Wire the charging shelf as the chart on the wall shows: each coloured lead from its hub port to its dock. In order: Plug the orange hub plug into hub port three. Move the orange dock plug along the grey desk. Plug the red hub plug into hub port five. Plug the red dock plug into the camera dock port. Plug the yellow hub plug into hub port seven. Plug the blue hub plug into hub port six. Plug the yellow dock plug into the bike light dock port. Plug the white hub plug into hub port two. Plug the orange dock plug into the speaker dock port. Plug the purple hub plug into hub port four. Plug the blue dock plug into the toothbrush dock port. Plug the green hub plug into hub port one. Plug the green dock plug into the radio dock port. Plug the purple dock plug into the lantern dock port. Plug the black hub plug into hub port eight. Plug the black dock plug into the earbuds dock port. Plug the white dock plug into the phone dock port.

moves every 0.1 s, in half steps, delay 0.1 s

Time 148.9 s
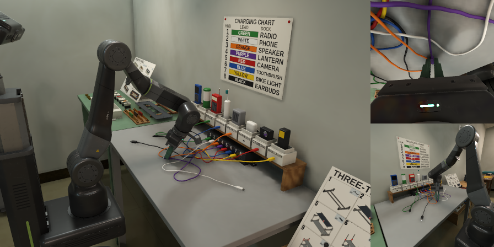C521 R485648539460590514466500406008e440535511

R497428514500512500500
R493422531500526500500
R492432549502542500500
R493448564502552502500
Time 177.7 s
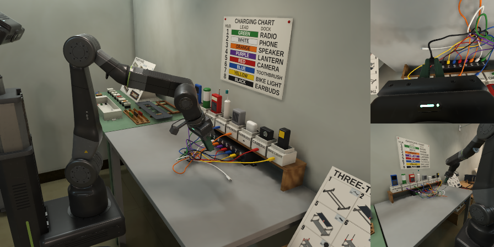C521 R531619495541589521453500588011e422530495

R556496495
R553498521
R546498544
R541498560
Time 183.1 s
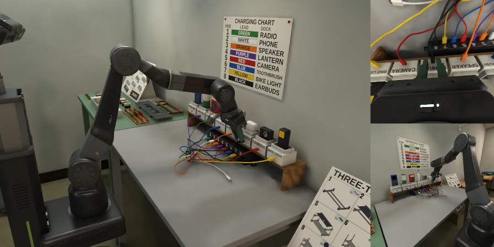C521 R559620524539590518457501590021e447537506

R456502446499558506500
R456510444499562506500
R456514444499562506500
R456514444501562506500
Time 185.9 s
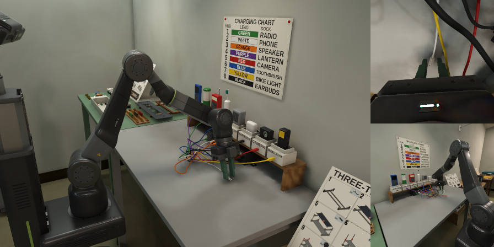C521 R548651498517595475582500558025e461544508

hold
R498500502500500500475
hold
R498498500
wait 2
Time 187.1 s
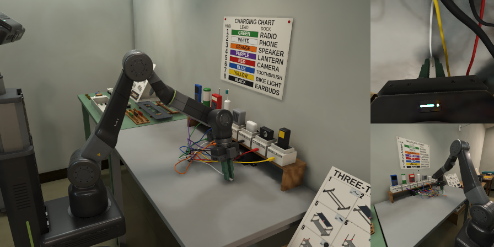C521 R547650494517595475582500558013e461543507

R490494449498510498500
R493496445498514500500
R495496446498516500500
R497496444496518497500
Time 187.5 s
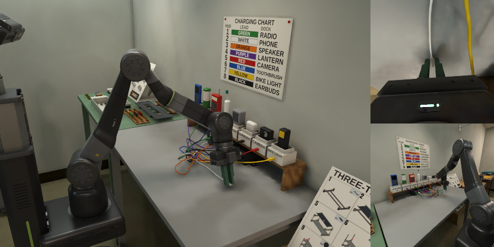C521 R546650482515595473587500549013e461543502

R497498444496520497500
R497498444496520499500
R497496446496518499500
R495496454498516500500
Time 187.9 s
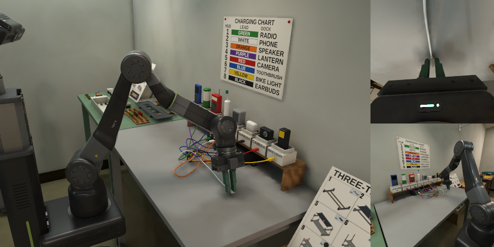C521 R546649470512594469593500536013e463544498

R498496463498514500500
R498498479
R497498493
hold
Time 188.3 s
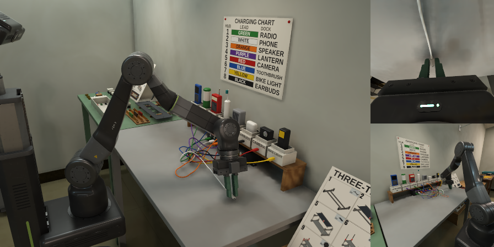C521 R546649465510594468595500531013e464544497

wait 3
R498500502
hold
hold
R498498502
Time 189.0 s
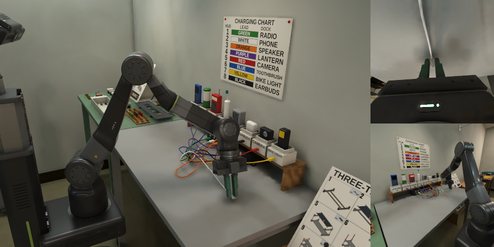C521 R545649465510594468595500531013e464544497

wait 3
R504498489498498498500
R513498478496494497500
R516500471496492499500
R517500469496492499500
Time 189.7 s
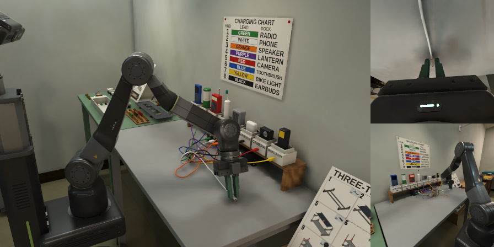C521 R547649462512593466594500533013e465545495

R517498467496492497500
R517498469496492497500
R519498469495492497500
R519498469495492497500
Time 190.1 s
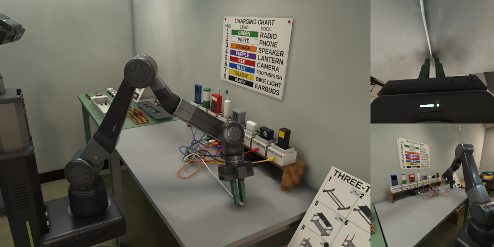C521 R552650455515592465592500539013e468547493

R514498472496494497500
R511498478498494498500
R507498487498496500500
hold
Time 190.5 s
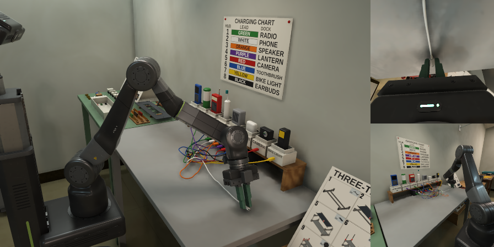C521 R555650449518591464590500543013e469548491

hold
hold
hold
R494500507
R491504512
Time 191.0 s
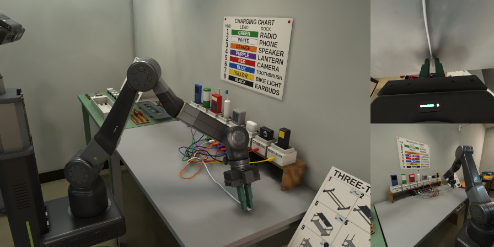C521 R555650449518591463590500543013e469548491

R491504514
R491504514
hold
hold
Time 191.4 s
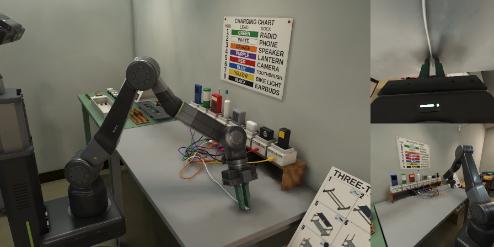C521 R554651452518591463590500543013e469547492

hold
R498502502502500500513
hold
R498502502500500500500
hold
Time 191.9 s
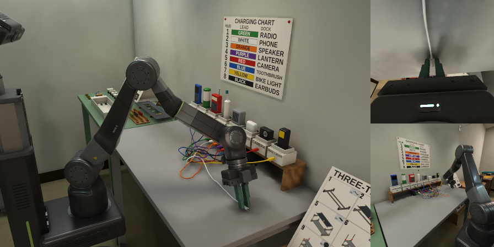C521 R554651452518591464590500543013e469547492

hold
hold
R498494502
R498476502496500497500
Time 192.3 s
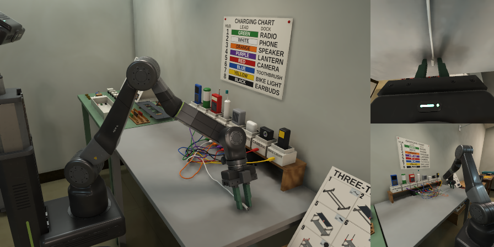C521 R554651452518591463590500544026e469547492

R498456502493500496500
R498452502491500496500
R498462500493500496500
R498476500
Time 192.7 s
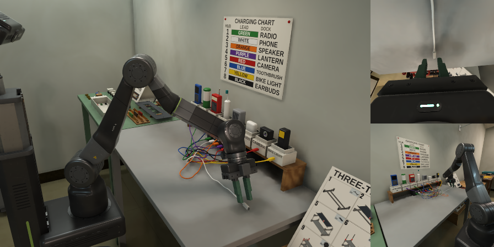C521 R554643452520589459590500544026e464545493

R498488502
hold
hold
R498498500
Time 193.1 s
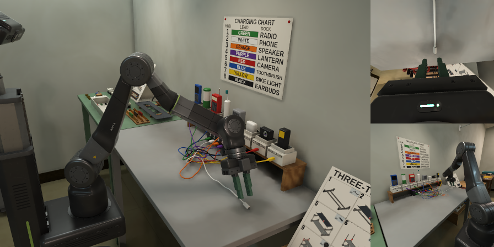C521 R554641452520589458590500544026e464544493

hold
hold
hold
hold
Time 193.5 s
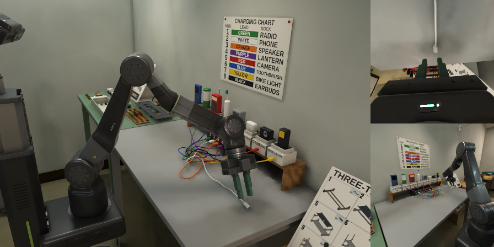C521 R554641452520589458590500544026e464544493

hold
hold
hold
hold
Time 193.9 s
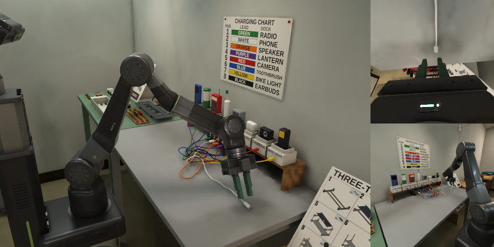C521 R554641452520589458590500544026e464544493

hold
hold
hold
hold
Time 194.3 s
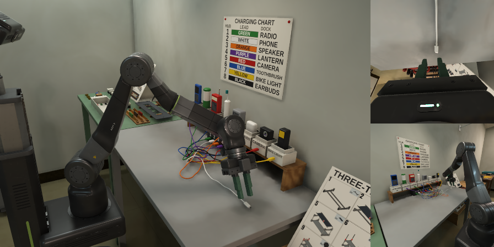C521 R554641452520589458590500544026e464544493

hold
hold
hold
hold
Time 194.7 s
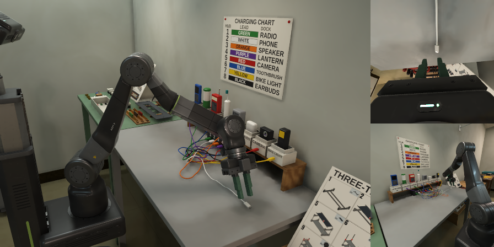C521 R554641452520589458590500544026e464544493

hold
hold
hold
hold
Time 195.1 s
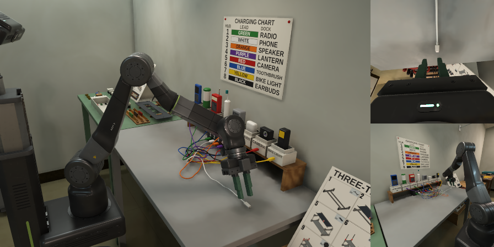C521 R554641452520589458590500544026e464544493

hold
hold
hold
hold
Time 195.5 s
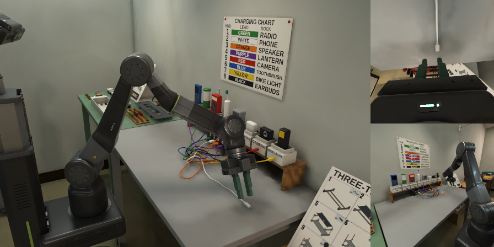C521 R554641452520589458590500544026e464544493

R499506504504502491487
R501514506508504479500
R501518506512506472500
R503520507512506470500
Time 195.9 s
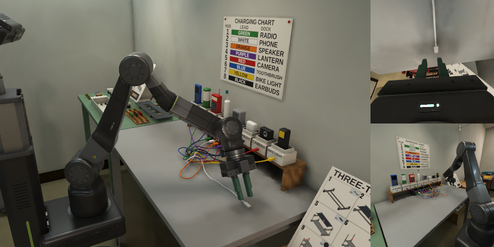C521 R554643453528588461590489541026e462543493

R503516505510506473500
R501512504508504481500
R499508504
R498508502
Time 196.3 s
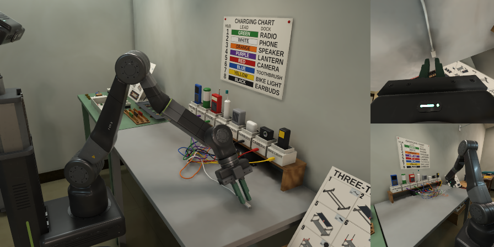C521 R555647454541585466589471537013e460542492

R498508500500500498500
R498508500
R500506502
R502504502
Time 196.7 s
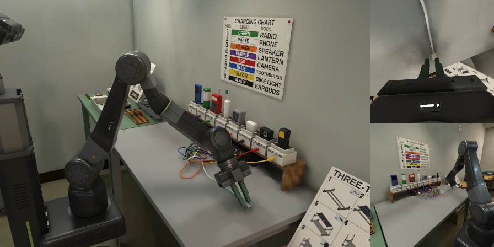C521 R555649454542584466588470536013e461543491

R500502502
R498502502500500502500
R498502500497500505500
R498502500496500511500
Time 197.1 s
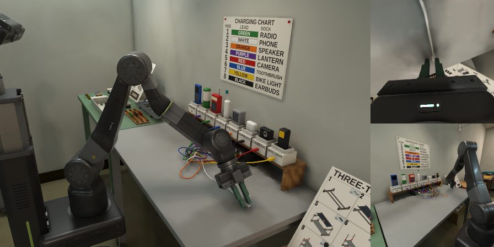C521 R556650454541585466589472537013e462544492

R498502502494500517500
R498504502491500525500
R500506500488500530500
R500508500488500530500
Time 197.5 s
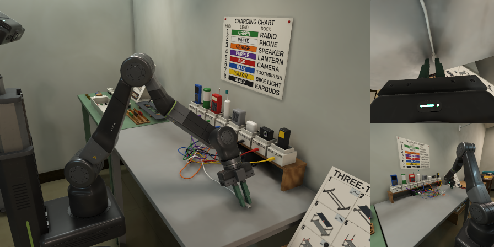C521 R556650454528588461592487538013e467546493

R498510500492500521487
R498510500
hold
hold
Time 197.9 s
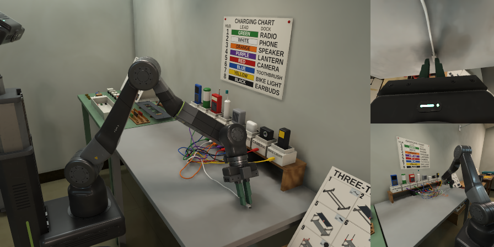C521 R556650454519588456592499538012e470548494

hold
hold
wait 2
R496500499
R496486499500500502520
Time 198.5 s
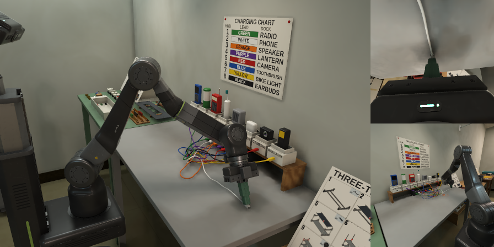C521 R556649454518588457592500538000e470548494

R496470499
R498460500
R498466502
R498476502
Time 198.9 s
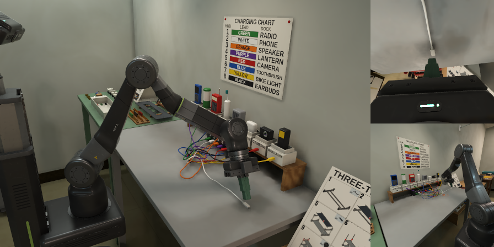C521 R556643454518588456592500538016e467546494

R498486500
R498492500
hold
hold
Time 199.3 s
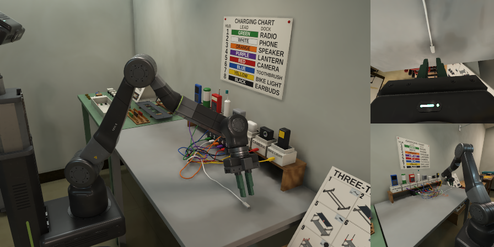C521 R556641454518588456592500538020e466546494

hold
R497510504498496498504
R498522508495492497500
R498532510493490496500
R498538508495490497500
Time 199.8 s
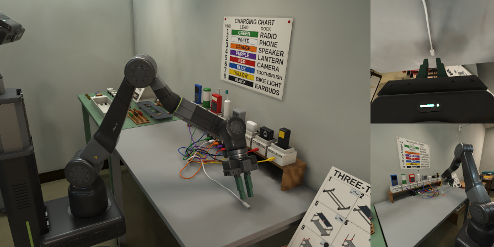C521 R556646455522586454590500543021e467546495

R499530504
R500518502
R498508502
hold
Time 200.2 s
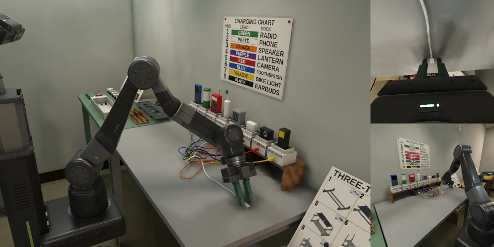C521 R556651456523586454589500545024e469548495

hold
R498498500500500500476
hold
hold
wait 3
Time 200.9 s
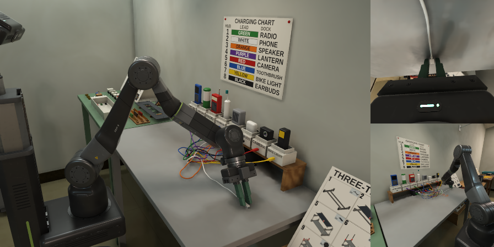C521 R556651455523586454589500545011e469548495

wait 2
R482480500500496500500
R465460501498490500500
R448442504498482498500
R437434509500478500500
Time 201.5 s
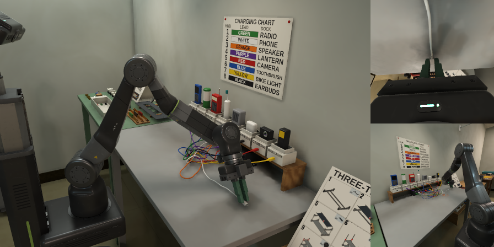C521 R551645456526585455587500550011e459542495

R431430518500474500500
R429434528500472500500
R427436536498470500500
R428438542498468500500
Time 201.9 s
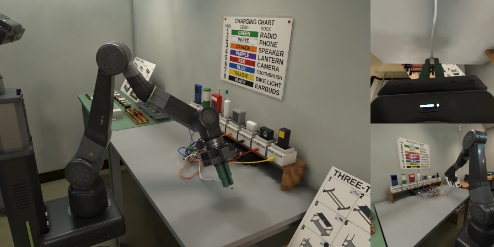C521 R536631460535585461575500567011e435533496

R427440546500466500500
R428442550500464500500
R429446557500464500500
R431450565500464500500
